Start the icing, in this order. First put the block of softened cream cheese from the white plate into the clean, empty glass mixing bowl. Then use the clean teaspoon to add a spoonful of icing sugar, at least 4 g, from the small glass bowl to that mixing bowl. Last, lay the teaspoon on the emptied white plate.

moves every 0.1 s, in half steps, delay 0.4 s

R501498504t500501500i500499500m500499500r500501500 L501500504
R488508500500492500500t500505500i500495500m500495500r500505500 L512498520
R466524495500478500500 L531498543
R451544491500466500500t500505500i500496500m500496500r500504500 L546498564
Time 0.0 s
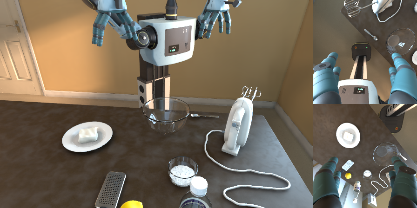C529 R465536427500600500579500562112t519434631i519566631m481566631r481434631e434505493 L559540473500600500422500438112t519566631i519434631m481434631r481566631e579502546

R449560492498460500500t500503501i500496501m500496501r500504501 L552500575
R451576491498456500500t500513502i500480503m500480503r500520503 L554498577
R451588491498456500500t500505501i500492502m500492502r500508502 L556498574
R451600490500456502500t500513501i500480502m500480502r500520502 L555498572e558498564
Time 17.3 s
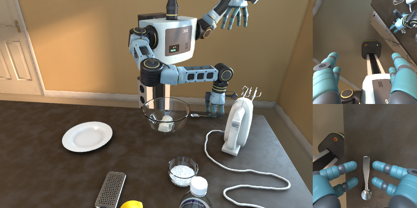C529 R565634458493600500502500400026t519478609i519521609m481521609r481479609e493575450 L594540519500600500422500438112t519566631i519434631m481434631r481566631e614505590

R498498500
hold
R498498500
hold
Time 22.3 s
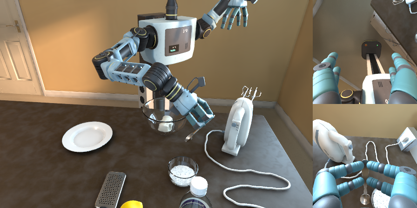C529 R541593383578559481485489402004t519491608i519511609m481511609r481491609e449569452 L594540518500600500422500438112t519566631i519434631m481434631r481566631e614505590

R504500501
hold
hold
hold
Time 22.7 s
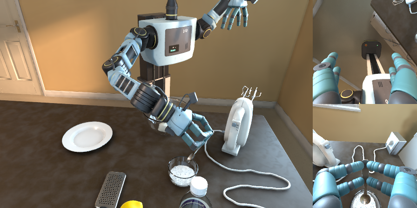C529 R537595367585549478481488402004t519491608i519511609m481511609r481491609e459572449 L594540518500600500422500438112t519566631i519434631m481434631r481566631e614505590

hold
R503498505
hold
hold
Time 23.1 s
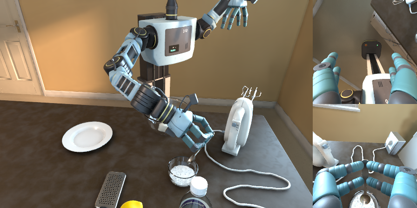C529 R538596366584549477481488403004t519490609i519511609m481510609r481491609e460572449 L594540519500600500422500438112t519566631i519434631m481434631r481566631e614505590

hold
R495508495500508492500
R489520488499516484500
R489536488499516484500
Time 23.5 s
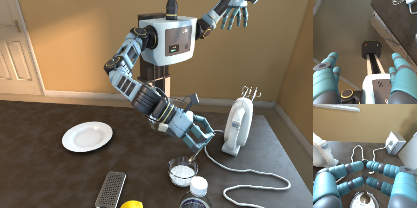C529 R538596366584549477481488403004t519490609i519511609m481510609r481491609e460572449 L594540518500600500422500438112t519566631i519434631m481434631r481566631e614505590

R495546495
R500550500
R505546503501500504500
R507536503500500508500
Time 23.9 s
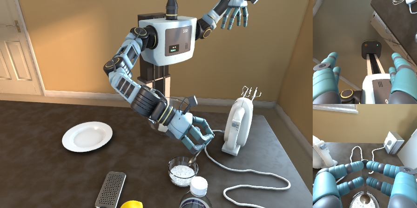C529 R538597365585545474476489403004t519490609i519511609m481510609r481491609e459574450 L594540518500600500422500438112t519566631i519434631m481434631r481566631e614505590

R507526505500500512500
R506522507500500520500
R506520507502500528500
R504520507501500536500
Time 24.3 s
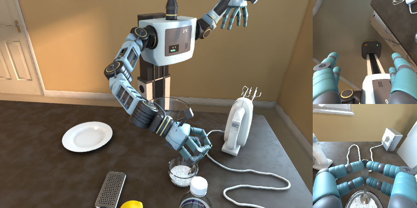C529 R537606364586542471472490404004t519490609i519511609m481510609r481491609e460578451 L594540518500600500422500438112t519566631i519434631m481434631r481566631e614505590

R504520509502500538500
R500520510502500538500
R494520511504500538500
R488520513504500538500
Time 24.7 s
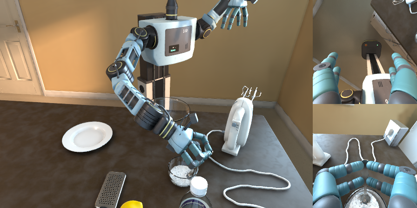C529 R538611364581552471474487404004t519490609i519511609m481510609r481491609e462577450 L594540518500600500422500438112t519566631i519434631m481434631r481566631e614505590

R486520513504502538500
R488516513502500538500
R492512512502500538500
R500510508502500538500
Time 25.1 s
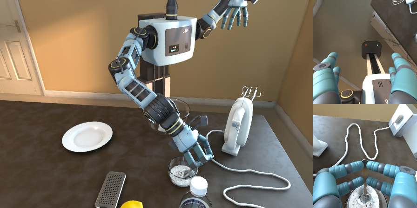C529 R538616366566570472478483404004t519490609i519511609m481510609r481491609e464573448 L594540518500600500422500438112t519566631i519434631m481434631r481566631e614505590

R503506505502500538500
R507500505501500536500
R505490505502500532500t500509492r500512490
R507472503502502522500
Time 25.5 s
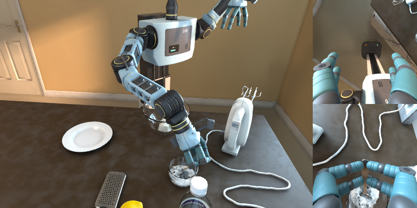C529 R535620367548584473482480404004t519490609i519511609m481510609r481491609e468570447 L594540518500600500422500438112t519566631i519434631m481434631r481566631e614505590

R509456502
R510448500
R510450500
R508464500
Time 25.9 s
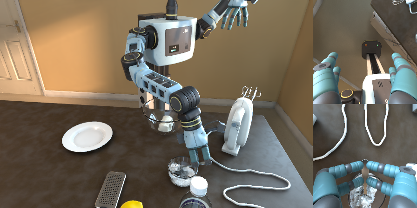C529 R536621367528593474487477403004t519490609i519511609m481510609r481491609e478566446 L594540518500600500422500438112t519566631i519434631m481434631r481566631e614505590

hold
R501494504498500500500
hold
hold
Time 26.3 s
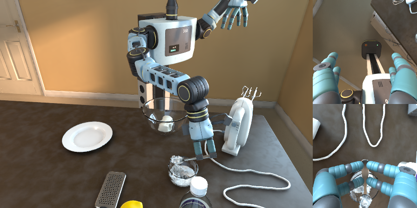C529 R537613367523594475487477403004t519490609i519511609m481510609r481491609e483562446 L594540518500600500422500438112t519566631i519434631m481434631r481566631e614505590

hold
hold
hold
R498498502
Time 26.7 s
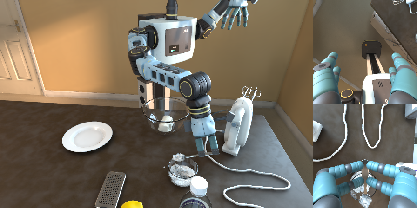C529 R538611367523594474487477404004t519490609i519511609m481510609r481491609e484561446 L594540518500600500422500438112t519566631i519434631m481434631r481566631e614505590

R496498503
hold
hold
hold
hold
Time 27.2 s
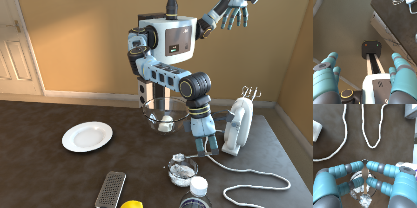C529 R538611367523594474487477404004t519490609i519511609m481510609r481491609e484561446 L594540518500600500422500438112t519566631i519434631m481434631r481566631e614505590

R497474517506498499500
R497452533513498495500
R492438561521496492500
R488442582527496491500
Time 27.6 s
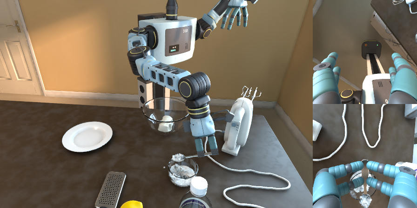C529 R538611367523594474487477404004t519490609i519511609m481510609r481491609e484561446 L594540518500600500422500438112t519566631i519434631m481434631r481566631e614505590

R485450599529494490500
R485462607529494490500
R486470613529496490500
R487478615527496491500e427502513
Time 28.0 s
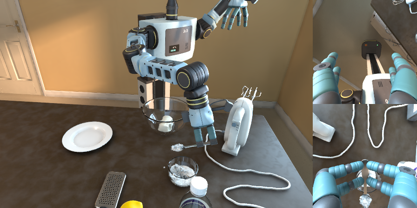C529 R537602375528595485488487401004t519490609i519511609m481510609r481491609e476559445 L594540518500600500422500438112t519566631i519434631m481434631r481566631e614505590

R485482615527496491500
R485488615525494491500
R485492615525494491500
R487494615525494491500
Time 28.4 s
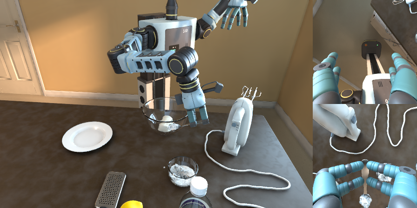C529 R535597392533594499490502400004t519490609i519511609m481510609r481491609e465560446 L594540518500600500422500438112t519566631i519434631m481434631r481566631e614505590

R487496615527496491500
R487500615527496491500
R486502613526496489500
R485502605524496487500
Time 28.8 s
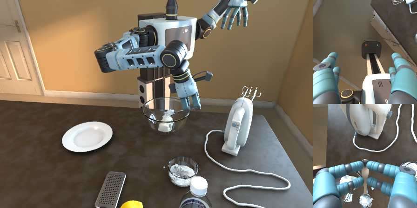C529 R532595413538592512494516401004t519490609i519511609m481510609r481491609e452560450 L594540518500600500422500438112t519566631i519434631m481434631r481566631e614505590

R485498568525496481500
R487492527527498472500
R489488498528498466500
R489488486525500464500
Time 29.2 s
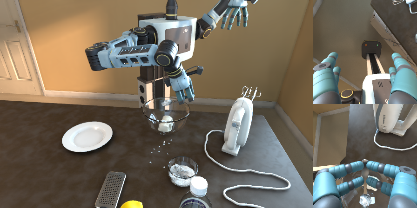C529 R530595433544586526497530405004t519490609i519511609m481510609r481491609e441560455 L594540518500600501422500438112t519566631i519434631m481434631r481566631e614505590

R489486484525500464500
R487486486523500465500
R485484487523500463500
R485486485523500463500
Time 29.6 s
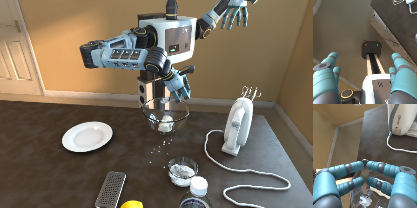C529 R528593438557572539505545411004t519490609i519511609m481510609r481491609e434560459 L594540518500600500422500438112t519566631i519434631m481434631r481566631e614505590

R485488485525500464500
R484490483525500464500
R484492483523500465500
R484492483523500465500
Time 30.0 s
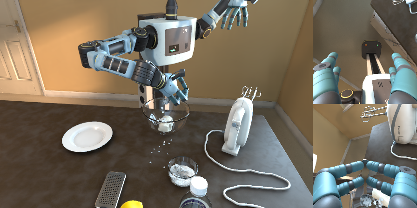C529 R526590435571551549517555418004t519490609i519511609m481510609r481491609e432560461 L594540518500600500422500438112t519566631i519434631m481434631r481566631e614505590

R485494485523500465500
R483496485523500465500
R482498483523500465500
R485498485524500467500
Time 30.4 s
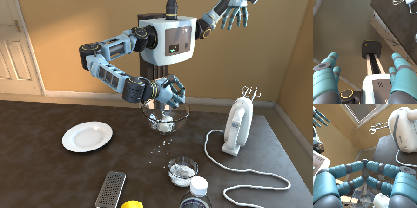C529 R523588432580526555530562428004t519490609i519511609m481510609r481491609e432562461 L594540518500600500422500438112t519566631i519434631m481434631r481566631e614505590

R490498490516500476500e518518490
Re509502494
hold
hold
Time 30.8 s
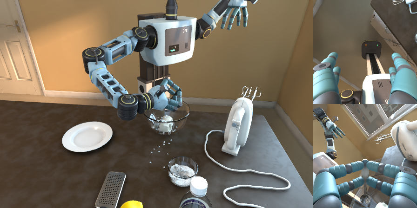C529 R520587428582499557544564437004t519490609i519511609m481510609r481491609e435566460 L594540518500600500422500438112t519566631i519434631m481434631r481566631e614505590

R501498504500500500500
hold
hold
hold
